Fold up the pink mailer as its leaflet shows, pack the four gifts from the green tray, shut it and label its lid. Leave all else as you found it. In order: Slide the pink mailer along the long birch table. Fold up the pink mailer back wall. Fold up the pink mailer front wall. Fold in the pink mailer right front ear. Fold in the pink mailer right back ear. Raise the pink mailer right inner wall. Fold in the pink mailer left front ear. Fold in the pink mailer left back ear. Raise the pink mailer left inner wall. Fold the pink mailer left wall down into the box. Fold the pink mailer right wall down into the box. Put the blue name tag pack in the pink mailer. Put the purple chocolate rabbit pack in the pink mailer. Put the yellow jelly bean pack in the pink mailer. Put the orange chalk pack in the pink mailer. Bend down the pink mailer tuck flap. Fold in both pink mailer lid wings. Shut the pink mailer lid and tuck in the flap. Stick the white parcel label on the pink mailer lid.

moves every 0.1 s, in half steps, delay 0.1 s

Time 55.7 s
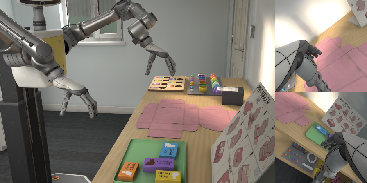C516 R443590492500600500598500480104t509490633i525612635m507613635r489613631e356480486 L525573577500600500402500520104t509510633i525388635m506387635r489387631e483497665

hold
hold
hold
Li498500500m499509500r500503500
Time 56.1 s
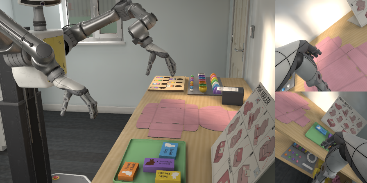C516 R443590492500600500598500480104t509490633i525612635m507613635r489613631e356480486 L525573577500600500402500520104t509510633i525388635m506387635r489387631e483497665

Li496500500m499532493r499526500
Li493500500m499556471r499558481
Li494500500m501549453r500561454
Lm503528456r501536447
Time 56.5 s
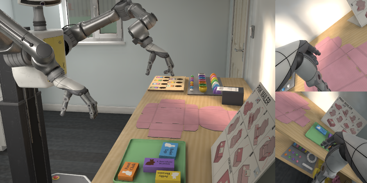C516 R443590492500600500598500480104t509490633i525612635m507613635r489613631e356480486 L525574577500600500402500520081t509510633i519388635m504437616r487435621e483498665

Lm502508476r501511466
Lm500502491r501502488
Lm500501497r501500493
hold
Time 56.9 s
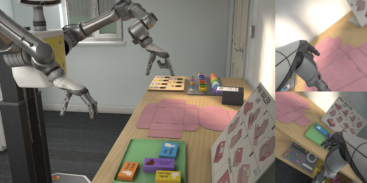C516 R443590492500600500598500480104t509490633i525612635m507613635r489613631e356480486 L525574577500600500402500520073t509510633i517388634m507453581r489457575e483498665

hold
hold
L492502498496498502500
L483508486488496509500
L471514470476494518500e509520500
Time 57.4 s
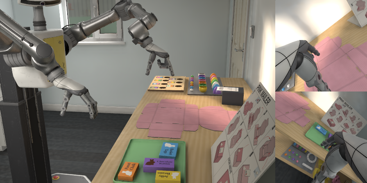C516 R443590492500600500598500480104t509490633i525612635m507613635r489613631e356480486 L524574576499600498402499519073t509510633i517388634m507453580r489456571e484499665

L460514454463488529500e511528504
L447512440452482539500e516538509
L440504427441476551500e520552514
L437490416430468562500e521558516
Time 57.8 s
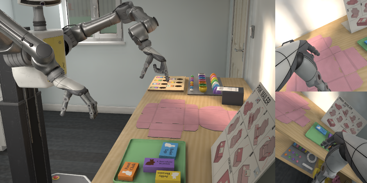C516 R443590492500600500598500480104t509490633i525612635m507613635r489613631e356480486 L515577564479593471402482512073t509510633i517388634m507453580r489456571e487505667

L445468411423458574500e520566521
L462444414416448586500e521576524
L489422422411438599500e520586530
L526406443407430610500e518596529
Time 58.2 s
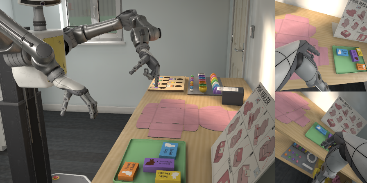C516 R443590492500600500598500480104t509490633i525612635m507613635r489613631e356480486 L505567544459544420422438506073t509510633i517388634m507453580r489456571e490518671

L565400470408424620500e514600536
L599404499410422630500e508602530
L616422527415426636500
L621446546420432641500
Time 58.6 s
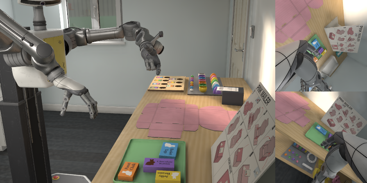C516 R443590492500600500598500480104t509490633i525612635m507613635r489613631e356480486 L518547537496474404476407527073t509510633i517388634m507453580r489456571e492531676

L618472560419438645500
L614504570420440648500
L611538580420440652500e485612503
L602566588421436655500e481606496
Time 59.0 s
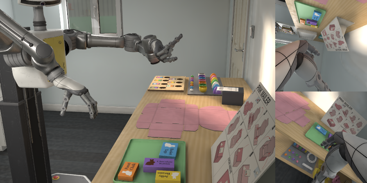C516 R443590492500600500598500480104t509490633i525612635m507613635r489613631e356480486 L549541551579471446538455581073t509510633i517388634m507453580r489456571e491554680

L586578595425430651500e483586490
L569550601436426629500e487556486
L553510601445426600500e495526481
L539482601454428580500
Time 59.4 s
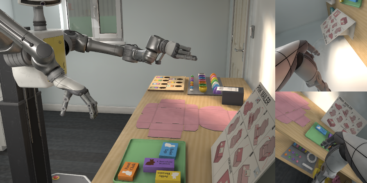C516 R443590492500600500598500480104t509490633i525612635m507613635r489613631e356480486 L566557572589544487500528596073t509510633i517388634m507453580r489456571e488565679

L525474597460430567500
L512484599464432563500
L503512603467434562500
L496550608473438563500e493522496
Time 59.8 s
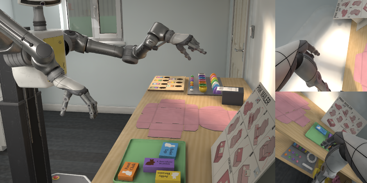C516 R443590492500600500598500480104t509490633i525612635m507613635r489613631e356480486 L570555590564577504448539576073t509510633i517388634m507453580r489456571e489565677

L487592615479442564500e487542506
L477622616486448565500e481554517
L469632611489456563500e477558524
L461618597493464556500
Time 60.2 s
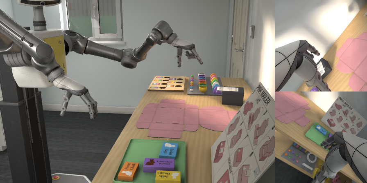C516 R443590492500600500598500480104t509490633i525612635m507613635r489613631e356480486 L565576615516599507408512538073t509510633i517388634m507453580r489456571e485576681

L463596578498472545500
L467570557499480534500
L476544537499488522500
L486520520500494512500
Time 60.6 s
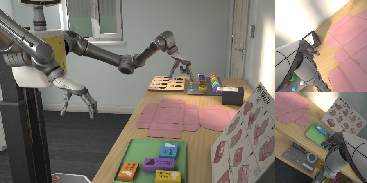C516 R443590492500600500598500480104t509490633i525612635m507613635r489613631e356480486 L557595629486599503403486522073t509510633i517388634m507453580r489456571e481583685

L495506509
L498500503
hold
hold
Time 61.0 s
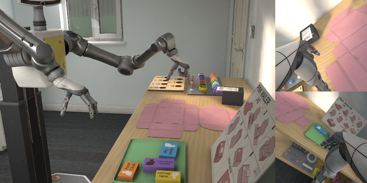C516 R443590492500600500598500480104t509490633i525612635m507613635r489613631e356480486 L556596630483598504404482520073t509510633i517388634m507453580r489456571e481583685

hold
hold
L497496505
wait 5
Ri499500500m500498500
Ri497500500m499479498r499489501
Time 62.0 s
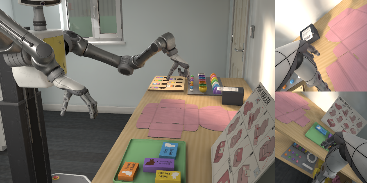C516 R443590492500600500598500480104t509490633i525612635m507613635r489613631e356480486 L556596631483598504404483520073t509510633i517388634m507453580r489456571e481583686

Ri494500500m498453484r499455493
Ri493500500m500443458r500437468
Rm501460455r501449444
Rm502484469r502478451
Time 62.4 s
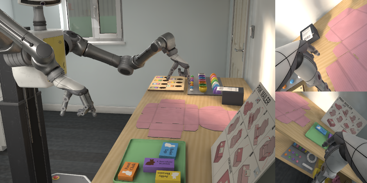C516 R443590492500600500598500480075t509490633i517611635m506550596r488547598e356480486 L556596631483598504404483520073t509510633i517388634m507453580r489456571e481583686

hold
Rm500499493r500500492
Rm500500495r500500498
hold
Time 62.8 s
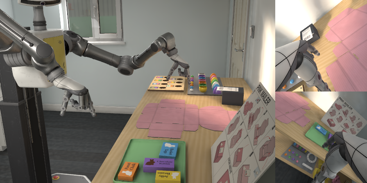C516 R443590492500600500598500480072t509490633i517611635m506547582r489543572e356480486 L556596631483598504404483520073t509510633i517388634m507453580r489456571e481583686

hold
R500498504503502499500
R505496512509506496500
R516494521519514490500
R528492532534522485500
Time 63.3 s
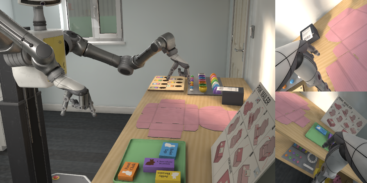C516 R444590493502600505597500477073t509490633i517611635m507547580r489543572e355482485 L556596631483598504404483520073t509510633i517388634m507453580r489456571e481583686

R541486542548530481500
R552478550561538477500
R563466555575544474500
R573454553589550473500
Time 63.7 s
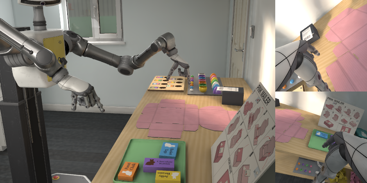C516 R452587502516593532591499458073t509490633i517611635m507547580r489543572e355488480 L556596631483598504404483520073t509510633i517388634m507453580r489456571e481583686

R582442547603554473500
R588432536615558476500
R592424525627558478500
R592422509640558481500e530620455
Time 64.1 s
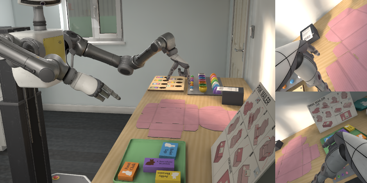C516 R473572513554540574568531434073t509490633i517610635m507547580r489543572e355511468 L556596631483598504404483520073t509510633i517388634m507453580r489456571e481583686

R592428493649556486500e541626461
R591442478657552491500e555632469
R590466468663550496500e568632477
R593488463670548500500e587632490 Le499500493
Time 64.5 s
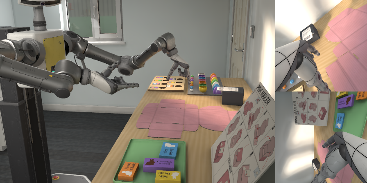C516 R493556510580464547552582474073t509490633i517610635m507547580r489543572e365536462 L556596631483598504404483520073t509510633i517388634m507453580r489456571e481583686

R596506460675548501500e604628504
R603524453677552500500e616618515
R603530444676560499500e624604529
R594542441666568500500e631582540
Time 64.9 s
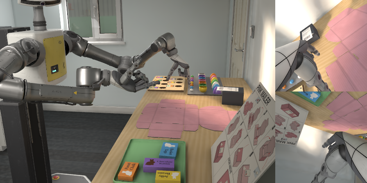C516 R511557499584454471554569547073t509490633i517610635m507547580r489543572e380554463 L556596631483598504404483520073t509510633i517388634m507453580r489456571e481583685

R576552447649572505500e626558546
R557562465635574510500e619540550
R542568492624570518500e611526552
R531570522611564520500e601516553
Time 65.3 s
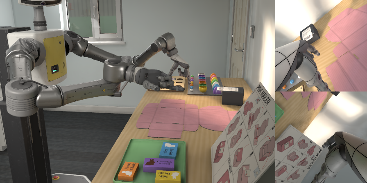C516 R528573485548533419586503551073t509490633i517610635m507547580r489543572e410568474 L556596631483598504404483520073t509510633i517388634m507453580r489456571e481583685

R523566548600558523500e594508554
R519558568591552522500e584500550
R516548581582546522500e574494547
R514536584573542521500e565490544
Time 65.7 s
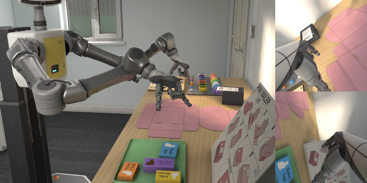C516 R531588494514582444598494516073t509490633i517610635m507547580r489543572e422569481 L556596631483598504404483520073t509510633i517388634m507453580r489456571e481583685

R512526580562536521500e555490541
R509516572550532517500e547486534
R506510561539526516500e539488529 L497498501
R504504549530520512500e530490524
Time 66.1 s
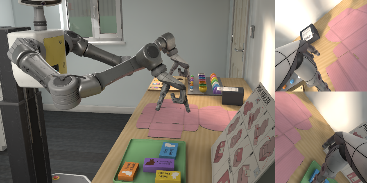C516 R533595512490598485599508489073t509490633i517610635m507547580r489543572e433567489 L556596631483598504404483520073t509510633i517388634m507453580r489456571e481583685

R503502536521514507500e522492517
R500500521511508504500e514496512
R498500508
hold
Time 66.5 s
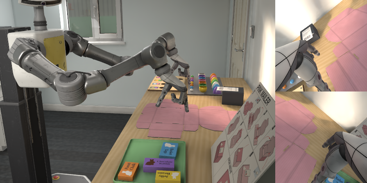C516 R534596520483598503596518480073t509490633i517610635m507547580r489543572e437565492 L556596631483598504404483520073t509510633i517388634m507453580r489456571e481583685

hold
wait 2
R497496501
R495494501
hold
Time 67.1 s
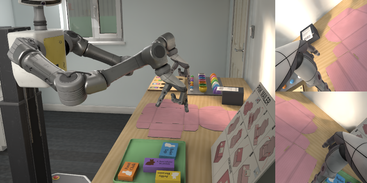C516 R533596520483598503596517480073t509490633i517610635m507547580r489543572e437565492 L556596631483598504404482520073t509510633i517388634m507453580r489456571e481583685

hold
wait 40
R499500502t500502501i499500500 L497500501t500498501i499502501
R502508501t501506501i500496501 L499508502t501494500i499509501
R504516500t502509501i500493501 L502516501t501491501i499512501
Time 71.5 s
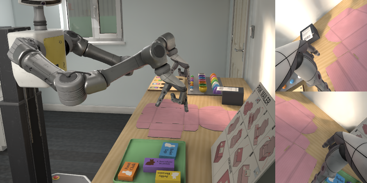C516 R534597520483598503596517480070t509492633i516609635m507547580r489543572e437566492 L556597631483598504404483520070t509509633i516391635m507453580r489456571e481584685

R506526501t502510500i500491500 L506528501t501490500i500512500
R509534500i500491499 L509534500i500510499
R509538500i500490498 L510538499i500510495
R509538500t501502499i500490495 L510538499t500498499i500510492
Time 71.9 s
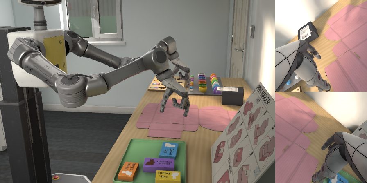C516 R536604520483598503596518480053t511502634i516596635m507547580r489543572e438569493 L558603631483598504404482520051t511498634i516408634m507453580r489456571e480586685

R509538500t501505500i500490492 L509540500t501494499i500509490
R510538499t502509496i500491490 L509538500t502491496i500504495
R509538500501500498500t503510493i500496495 L507538499t502490493i500503497
R508536502t503510490i500497497 L507536499500498500500t502490490
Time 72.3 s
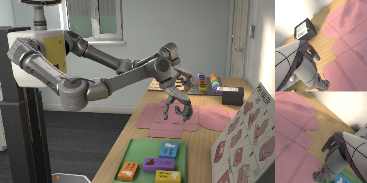C516 R538611520483598503596518480039t512510632i517583625m507547580r489543572e438571495 L560611630483598504404482520039t512490631i516416625m507453580r489456571e479588684

R506532501t501508495i500497499 L504534500t501496495
R504530500t500511501i501487496m500500497r500500498 L504530500t501497496
R502528501t500498500i500500499m500500499r501500500 L502526501t500498498
R499524502t500499496m500500501 L499524502t500498501i500502499
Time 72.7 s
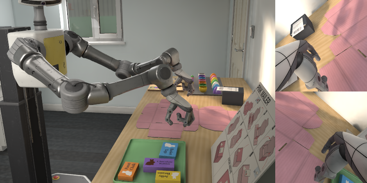C516 R540619520483598504597517481023t514521627i517575622m507547579r489543571e438575498 L562619630482598504404482519031t514482623i516418624m507453580r489456571e477590683

R499522502r500500501 L499524502t500493502i501509498m500500498r500500498
R499520502 L497522501t500499499i500500499m500500501r500501500
R499518502i500501501 L497518501i499497501m500500501r500500501
R497516501 L497516501t500502498i499495501
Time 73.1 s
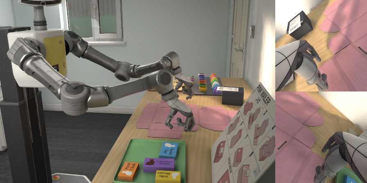C516 R540623520483599504597517481029t515519622i517582623m507547580r489543571e438578498 L562624630482598504404482519027t515480623i517420623m507453580r489457571e476592683

R497510501
L497502501
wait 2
R497500501 L499500502
R497504501 L499504502
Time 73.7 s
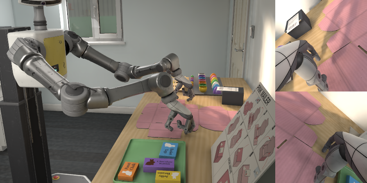C516 R540625520483599504597517481029t515519622i517582624m507547581r489543571e438578499 L562625630482598504404482519029t515480622i516418624m507453580r489456572e476593683

R497506501 L497508501
R499508502 L497508501
R499508502 L497510501
R498512503 L497512501500500500500
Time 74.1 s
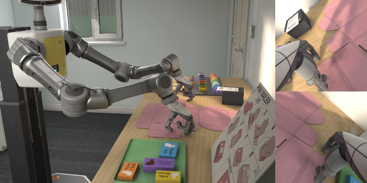C516 R540626520484599504597517480029t515519622i517581623m507547581r489543571e438579499 L562626630483598503403483519028t515480622i516418623m507453580r489456572e475593683

R499498502500500500500 L499500502
R497498501 L497498501
hold
Li500499501
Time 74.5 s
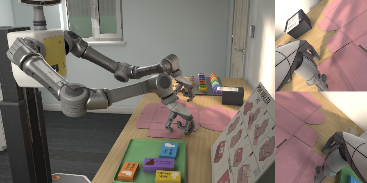C516 R540626520484599504597516480029t515519622i517581623m507547581r489543571e437579499 L562626630483599503403483519028t515480622i517419623m507453580r489456572e475593683

hold
Ri499501501 Li500499501
hold
R485502503501500503500 L485502503
R471504506500500504500 L469504505
R453504510i500501500 L453506510i500499501
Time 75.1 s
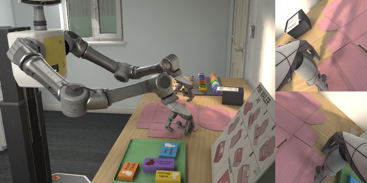C516 R539626520484599504597517481029t515519622i516582624m507547581r489543571e437579499 L561626630483599503403483519028t515480622i516418623m507453580r489456572e475594683

R439504514 L442506513
R433504512 L435506513
R432504514i500499501 L432506514
R433504512 L433506517i500501501
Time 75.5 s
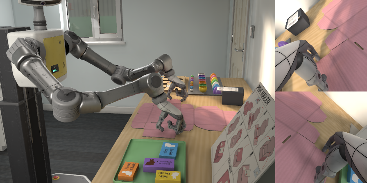C516 R527626522483599503597517480030t515519622i516583623m507547581r489543571e427583492 L550626632484599503403484519029t515480622i516417624m507453580r489456572e468602690

R432502514 L433506517
R432502514i500499501 L431506516
R432502514 L432506514i500502501
R432502514e464504479 L432506514
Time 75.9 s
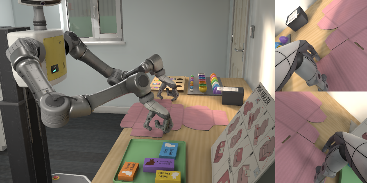C516 R516626525484599503597517480029t515519622i516583624m507547581r489543571e421585488 L538626635484599503403484519029t515480622i516417624m507453580r489456572e462606695

R434502515i500499500e464502479 L434506515
R438502515 L437506514i500501500
R445502512i500499500 L444506514
R461502508 L462506510501502503500
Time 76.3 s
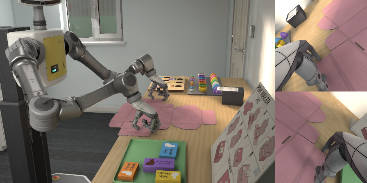C516 R502626528483599503597517480029t515519622i516582623m507547581r489543571e411587483 L524626638484599503403484519028t515480622i516419623m507453580r489456572e454612700

L481504505
hold
hold
R500482500 L499482502t500502501i500498502
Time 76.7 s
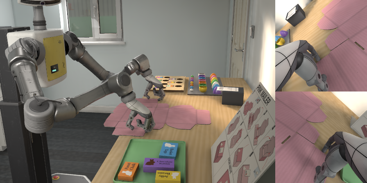C516 R499626528483598504596518480029t515519622i517581623m507547581r489543571e409587482 L521626638484599503403484520028t515480622i517419623m507453580r489456572e453613701

R506462501 L497458498501502503500t499505504i499493506
R530448503501500503500 L483438481501516498500t498508507i500491508
R555450508500500504500 L461438459499532495500t497512510i500490509e525478496
R582464514501500505500 L436460438499550490500t497511507i500491506e510490499
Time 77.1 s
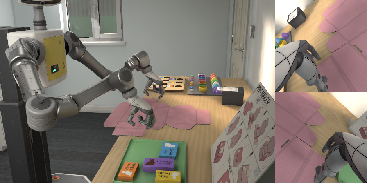C516 R503619529481598504596519481029t515519622i516581624m507547581r489543571e417583484 L519618636485599505405484527039t513487628i516410631m507453580r489456572e457610700

R601482521501500507500 L419484424498564487500t498509503i500491503
R612494522501500507500 L406498414498574487500t498508501i500491501
R614496522501500505500 L399500410496576486500t498509500i500491500
R614496522501500505500 L398500408496578486500
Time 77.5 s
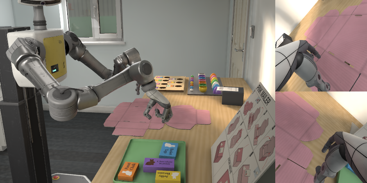C516 R523616532475597505595525481029t515519622i516581624m507547581r489543571e436577496 L503614620497600509425492566059t510500634i516397636m507453580r489456572e456611699

R614496522500500504500 L398500408496578486500
R614496522500500504500 L400498409496578486500
R610498521500500504500 L399500410496578486500
R589508518 L403500415496574486500
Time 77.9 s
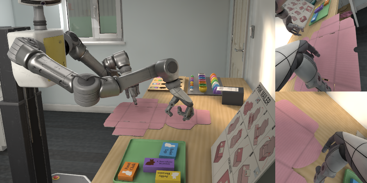C516 R544615536470595506593531481029t515519622i516581624m507547581r489543571e450571511 L486614603510599506463498593066t510505634i516393635m507453580r489456572e457611696

R559522513498500499500 L413504423495568488500
R527534506 L434520442495550493500
R506534501 L457538462498532496500
R497524498 L480550482498514499500
